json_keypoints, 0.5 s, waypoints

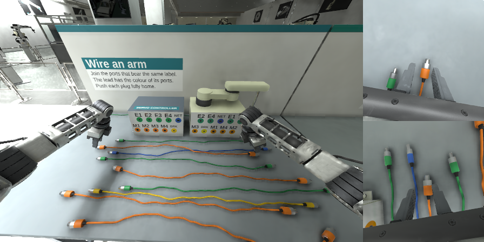R 537 -325 57, 10 -43 -90, -99 -13 -5, 33. L 531 441 60, -5 45 -89, 99 10 -1, 33. Base. Head 3 36. Camera 127 4 498, 81 4 -59, 5 -100 0
{"right": {"points": [524.8, -273.0, 164.6, 563.3, -321.2, 58.4, 511.1, -328.3, 55.7]}, "left": {"points": [536.7, 387.3, 166.6, 556.8, 444.2, 59.6, 504.3, 438.8, 59.9]}, "base": [0.0, 0.0, 0.000], "head": [0.048, 0.631]}

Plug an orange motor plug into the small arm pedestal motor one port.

{"right": {"points": [532.3, -273.2, 161.3, 561.8, -325.6, 54.2, 509.1, -328.7, 54.2]}, "left": {"points": [545.6, 386.1, 161.2, 566.2, 443.1, 54.4, 513.7, 437.8, 54.4]}}
